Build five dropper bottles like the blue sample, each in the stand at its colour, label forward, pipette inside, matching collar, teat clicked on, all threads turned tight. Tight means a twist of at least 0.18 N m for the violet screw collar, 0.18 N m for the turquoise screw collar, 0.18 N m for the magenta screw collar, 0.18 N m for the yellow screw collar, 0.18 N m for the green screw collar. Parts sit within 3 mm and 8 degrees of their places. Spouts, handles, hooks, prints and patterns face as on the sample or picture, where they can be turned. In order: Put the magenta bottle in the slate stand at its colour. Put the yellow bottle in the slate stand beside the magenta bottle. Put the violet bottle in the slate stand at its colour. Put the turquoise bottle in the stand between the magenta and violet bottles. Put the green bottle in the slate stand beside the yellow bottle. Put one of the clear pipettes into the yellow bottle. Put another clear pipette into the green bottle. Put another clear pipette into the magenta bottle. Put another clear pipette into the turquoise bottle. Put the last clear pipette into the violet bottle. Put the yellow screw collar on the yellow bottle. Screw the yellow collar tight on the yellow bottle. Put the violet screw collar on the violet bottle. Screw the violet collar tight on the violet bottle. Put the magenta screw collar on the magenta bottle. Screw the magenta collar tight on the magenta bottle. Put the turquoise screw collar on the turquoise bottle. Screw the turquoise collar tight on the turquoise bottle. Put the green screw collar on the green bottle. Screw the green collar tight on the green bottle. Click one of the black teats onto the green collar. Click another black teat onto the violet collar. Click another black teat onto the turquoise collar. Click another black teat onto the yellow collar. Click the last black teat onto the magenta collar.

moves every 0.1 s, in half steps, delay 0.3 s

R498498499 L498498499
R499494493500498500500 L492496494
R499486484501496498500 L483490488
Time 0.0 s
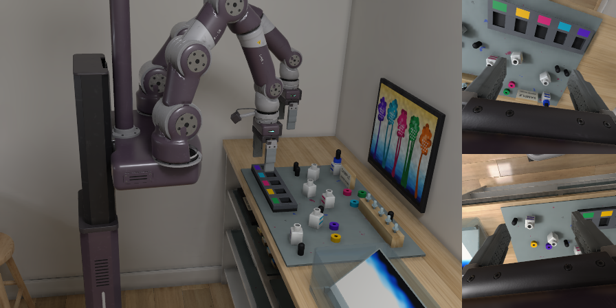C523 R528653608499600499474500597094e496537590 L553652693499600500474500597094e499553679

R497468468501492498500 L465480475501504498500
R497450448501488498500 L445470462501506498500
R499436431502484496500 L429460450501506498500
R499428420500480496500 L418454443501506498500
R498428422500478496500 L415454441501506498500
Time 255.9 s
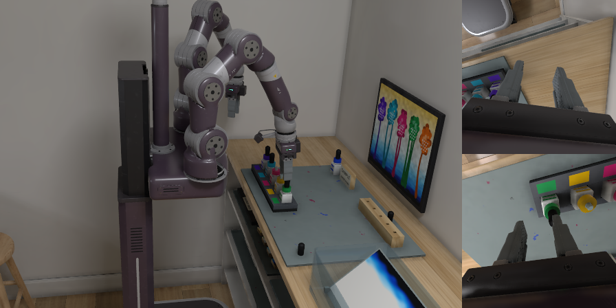C523 R552684648508600502487499599041e510571628 L509670765500600500529501596046e481564724

R512524372497500503500
R511524374496500505500
R511524374496500505500
R511526379496500505500
R510538389
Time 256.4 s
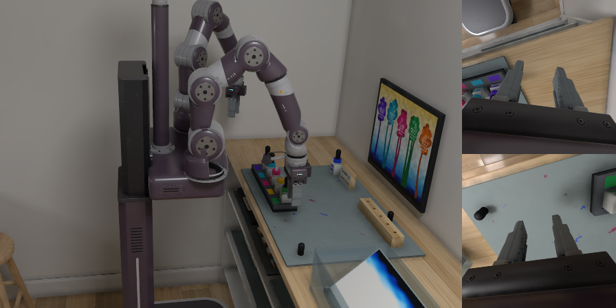C523 R556690616503600502487498599041e516573616 L509670765500600500529501596046e481564724

R508548405497500503500
R503546437
R500538470
R499520491
hold
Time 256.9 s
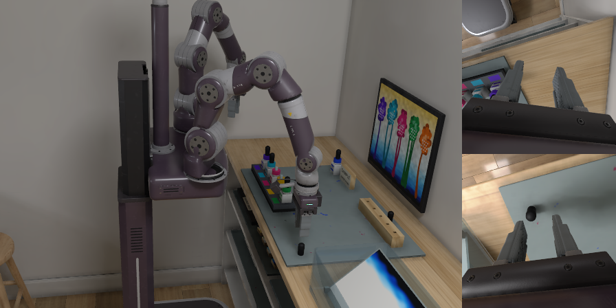C523 R559700589499600502487498599041e526581600 L509670765500600500529500596046e481564724

hold
R498500499
hold
R500510500
R500520500
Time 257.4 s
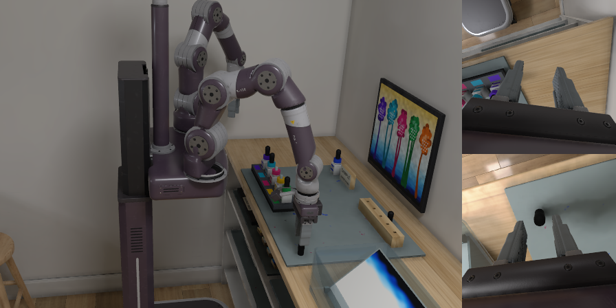C523 R559704587499600501487499599041e529584597 L509670765500600500529500596046e481564724

R500534500
R500544500
R498538499
R498522499498500499500
R498510499
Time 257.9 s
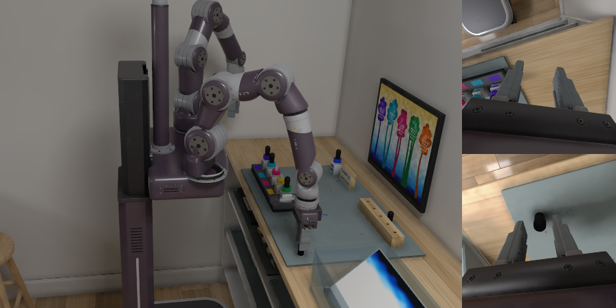C523 R559710587499600501487499599041e532587597 L509670765500600500529500596046e481564724

hold
hold
R497498501500500500460
hold
hold
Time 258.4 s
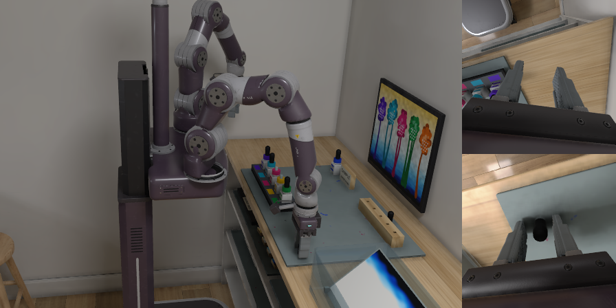C523 R559714587499600500487500599041e535592595 L509670765500600500529500596046e481564724

R500498500
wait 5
R497500501
hold
hold
hold
R498484499
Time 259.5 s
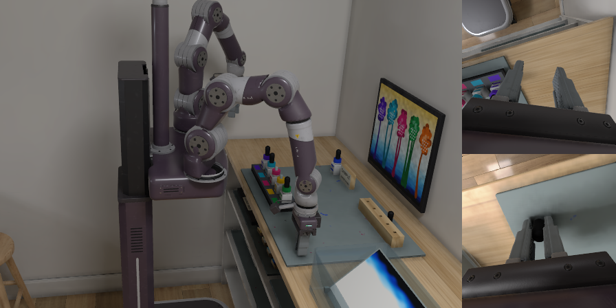C523 R559714587499600500487500599018e535592596 L509670765500600500529500596046e481564724

R498466499
R500436500
R499412504
R496404516
R494414534
R494434566502498501500
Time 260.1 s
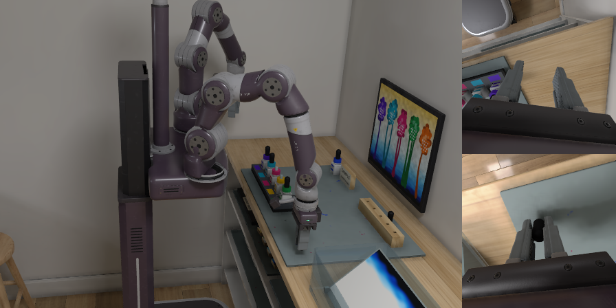C523 R559707587500600500487500599018e531587597 L509670764499600500529500596046e481564724

R492452595
R491470614502496501500
R489482619
R489488619504496501500
R489488621504496501500
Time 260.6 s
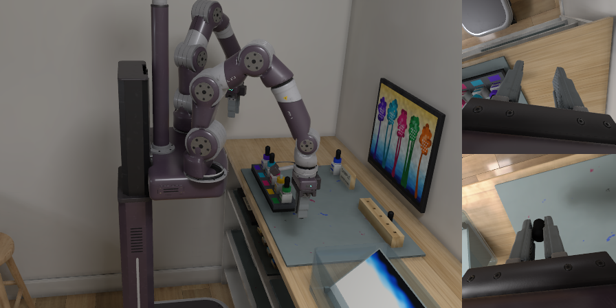C523 R557687603500600499486501599018e517572611 L509670765500600500529500596046e481564724

R489488621504496501500
R489490621
R489490621502496501500
R489488621
R489490621504496499500
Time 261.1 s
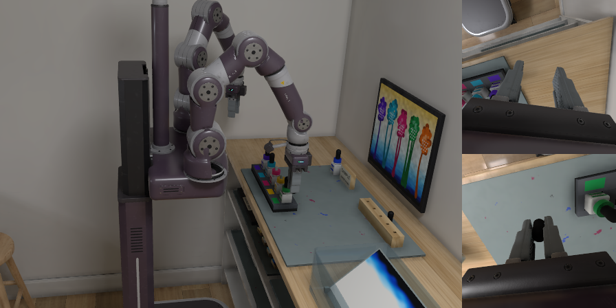C523 R555684634499600499483501599018e514571624 L509670765500600500529500596046e481564724

R489496619504496499500
R492512605504496501500
R492528587
R494534553
R496530522
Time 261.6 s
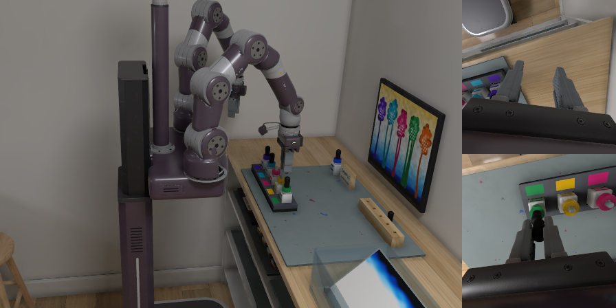C523 R553682662500600498480502598018e515573635 L509670765500600500529500596046e481564724

R498518506
hold
hold
hold
R499508497
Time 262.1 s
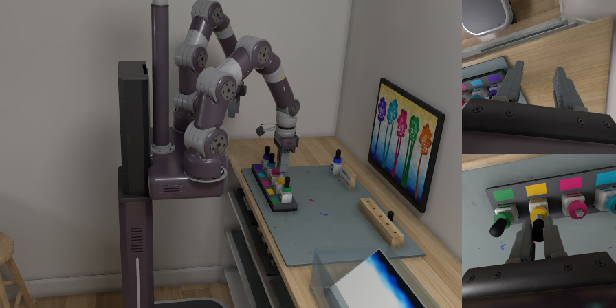C523 R551689675499600499479500598018e519579644 L509670765500600500529500596046e481564724

R499516497
R499522497
R498522499
R498518499
R499514497
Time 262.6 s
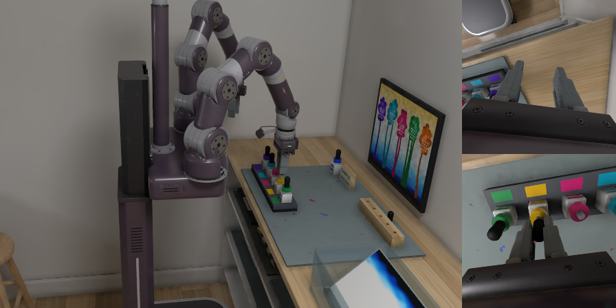C523 R551691675499600499479500598018e519580645 L509670765500600500529500596046e481564724

R499512497
R499516497
R498520499500498500500
R498524499
hold
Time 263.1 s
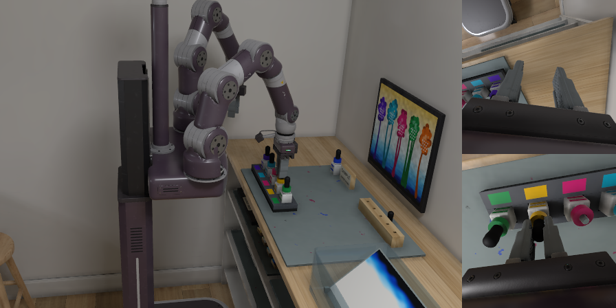C523 R551695675500600500479500598018e521582646 L509670765500600500529500596046e481564724

hold
R499516497
R499510497
R499504497
R498498499499500502512
hold
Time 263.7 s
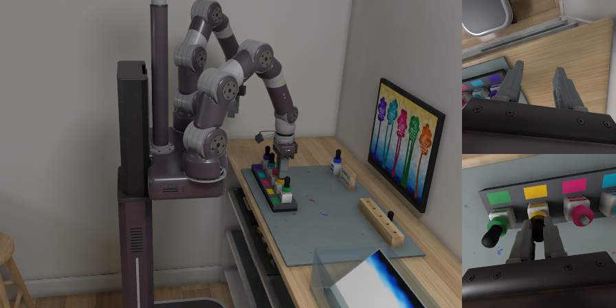C523 R551695675500600500478500598018e521582646 L509670765500600500529500596046e481564724

R499498497
hold
R499496497
R499484497
R499470497
R501458498
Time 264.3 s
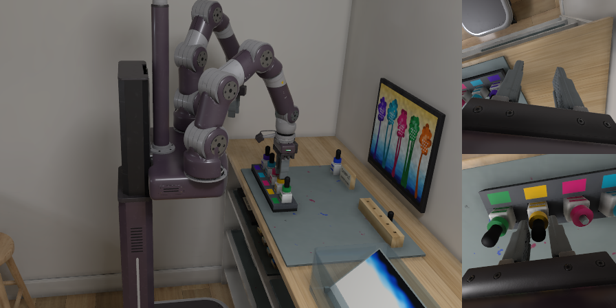C523 R551695675499600499478500598030e521582646 L509670765500600500529500596046e481564724

R508452494501500498500
R531462485501502496500
R557480476502502494510
R585502464500500494500
R602516458501500492500
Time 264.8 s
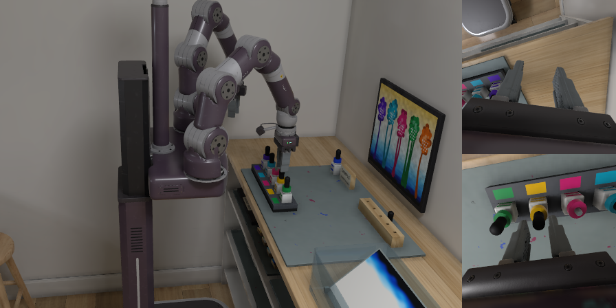C523 R552687675500600500478500598030e518578643 L509670765500600500529500596046e481564724

R607524455501502490500
R610526454502502488500
R608526454502502488500
R610526454502502488500
R609524456500500487500
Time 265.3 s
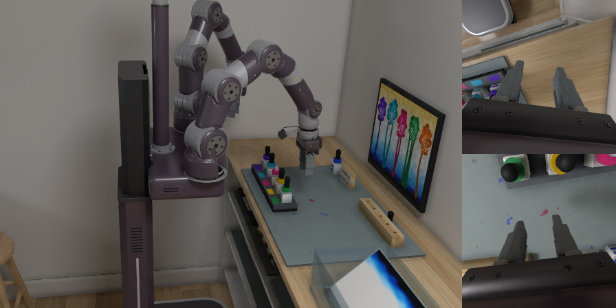C523 R574687666505600501480500598040e528581639 L509670765500600500529500596046e481564724

R609524456500500487500
R607526455502502488500
R608526454502502488500
R610524454500502487500
R609524456500502487500
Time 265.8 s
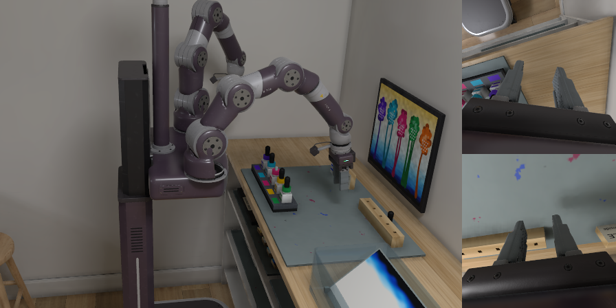C523 R606695654514599503481500598040e547597634 L509670765500600500529500596046e481564724

R602524458502500488500
R589522464502500488500
R565514472
R540508483500502494500
R520504492
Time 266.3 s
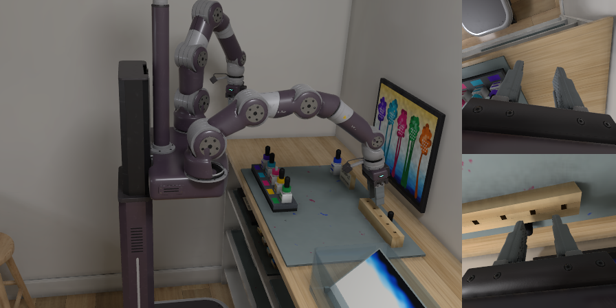C523 R631701644522597504482500598040e559613629 L509670765500600500529500596046e481564724

hold
hold
hold
R498508499
R499520497
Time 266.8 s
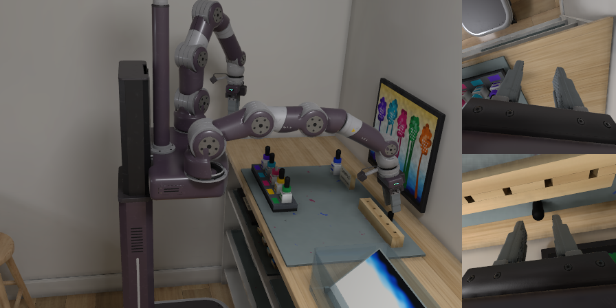C523 R642704640526596504483500598040e563623627 L509670765500600500529500596046e481564724

R501534498
R500542500
R498538499
R496524499
R498510499
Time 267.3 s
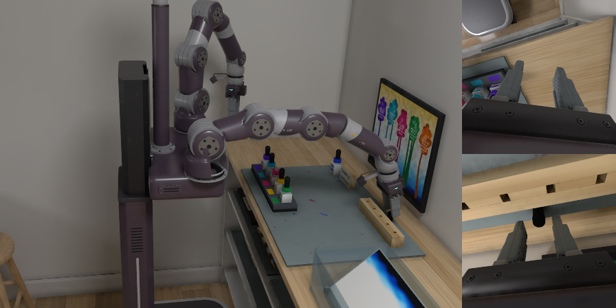C523 R642709640526596504483500598040e563626627 L509670765500600500529500596046e481564724

R498500499
hold
R498498499501500498460
hold
hold
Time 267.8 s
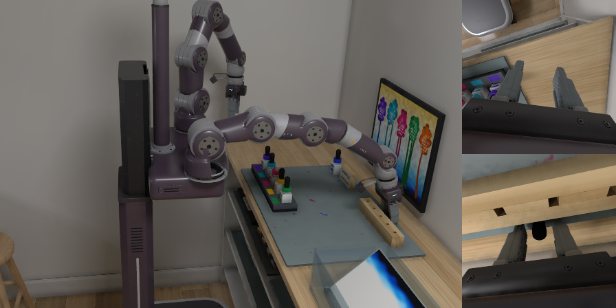C523 R642714640526596504483500598040e564631627 L509670765500600500529500596046e481564724

hold
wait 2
R499484497
R499466497
R496436499
R494412500
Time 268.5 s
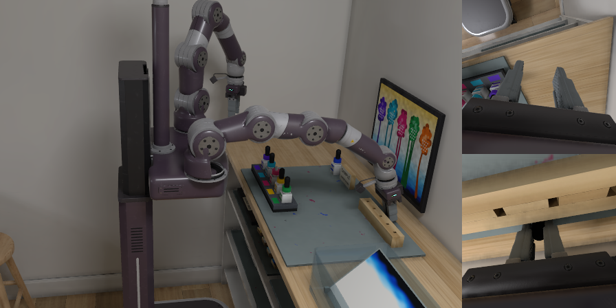C523 R642714640527596505483500598019e564630627 L509670765500600500529500596046e481564724

R482408508
R466420518
R437440533
R413460547
R398480555
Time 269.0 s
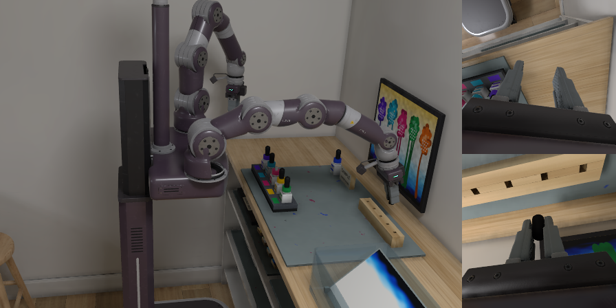C523 R640695641527596505483500598019e561617627 L509670765499600500529500596046e481564724

R392492557
R392498559
R392500559
R392500559501498503500
R392500559
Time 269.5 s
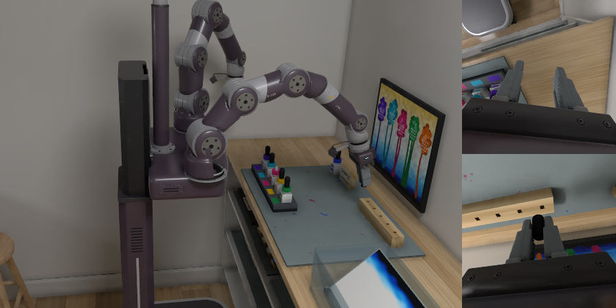C523 R617688654528596504483501598019e547595633 L509670765499600500529500596046e481564724

R393498557
R392498559
R392500559
R392500559
R393500557
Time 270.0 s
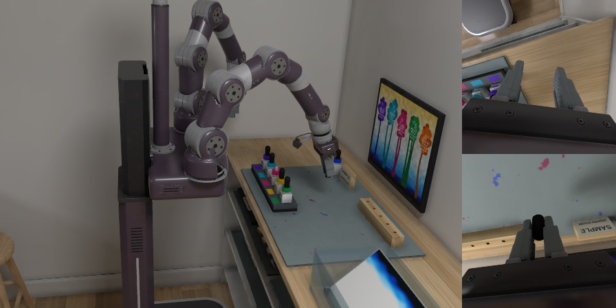C523 R586688671528596505482500598019e528584641 L509670765499600500529500596046e481564724

R393500557
R398500555
R408502550
R432504535
R458506521
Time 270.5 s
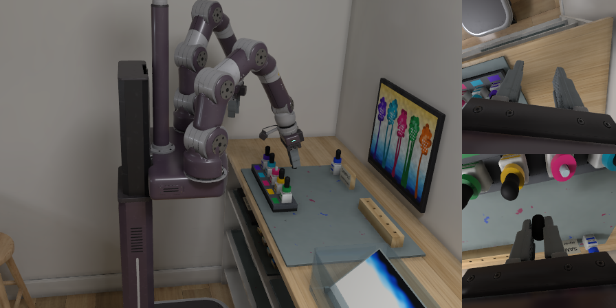C523 R559688686528596504482501598019e513581647 L509670765499600500529500596046e481564724

R480504508
hold
R498498499499500502500
hold
hold
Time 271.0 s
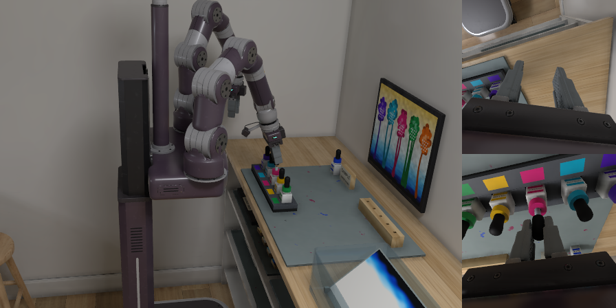C523 R549689691527596505482501598019e509581650 L509670765500600500529500596046e481564724

hold
hold
R499500496
hold
R499500496
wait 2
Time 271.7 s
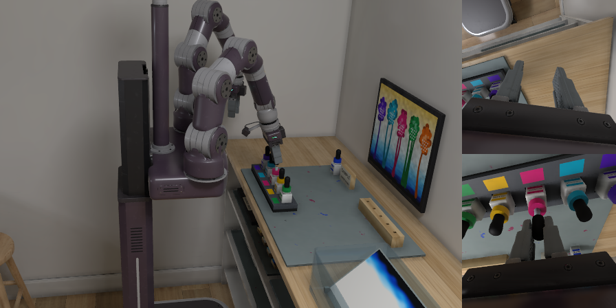C523 R549689692527596504482501598019e509581650 L509670765500600500529500596046e481564724

hold
R501504498
R501510498
R499514497
R499512497
R499506497
R499502497
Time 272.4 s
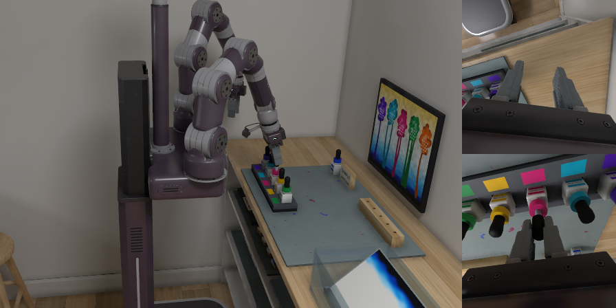C523 R550690691527596504482501598019e510582651 L509670765500600500529500596046e481564724

hold
hold
R499506497
R499512497
R501514498
R503512499
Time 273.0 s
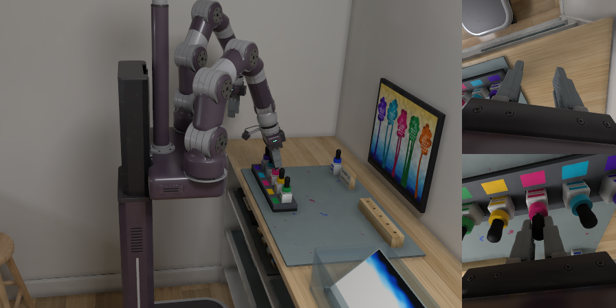C523 R549692691527596504482501598019e510583651 L509670765500600500529500596046e481564724

R501512498
R501516498
R501520498
R501524498
hold
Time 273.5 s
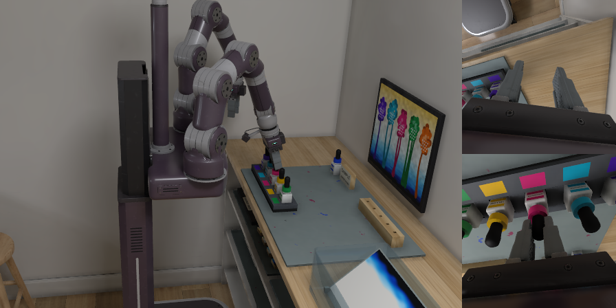C523 R550694691527596504482501598019e511584652 L508670765500600500529500596046e481564724

R501522496
hold
hold
R501516496
R499510497
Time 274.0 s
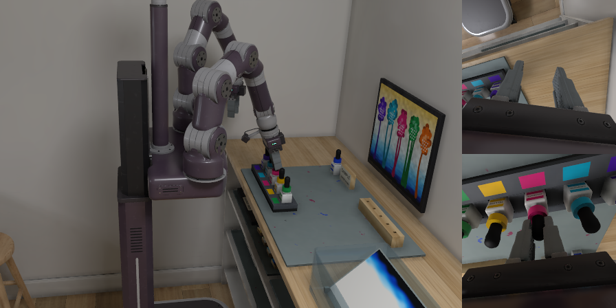C523 R550694691528596505482500598019e511585652 L508670764500600500529500596046e481564724

R499504497
R499500497499500502511
hold
R499498497
hold
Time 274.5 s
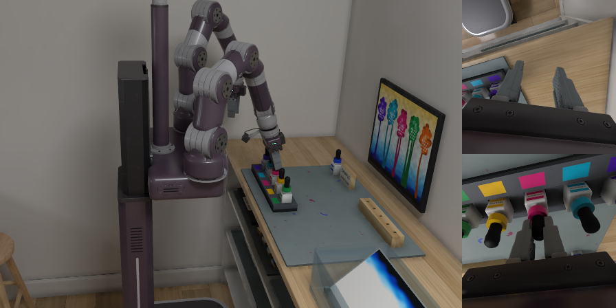C523 R550694692527596504482501598019e511584652 L509671765500600500529500596046e481564724

R499496497
R499486497
R499472497
R497454497500498500500
R493438491499498504500
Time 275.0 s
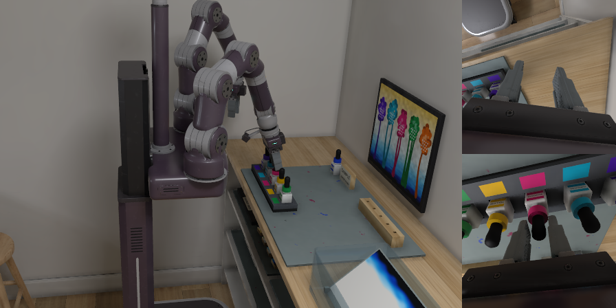C523 R550693691527596504482501598030e510584652 L509670765500600500529500596046e481564724

R483430477496494518500
R469434461494488530530
R460446452491486537500
R457458453488486538500
R468472465491488531500
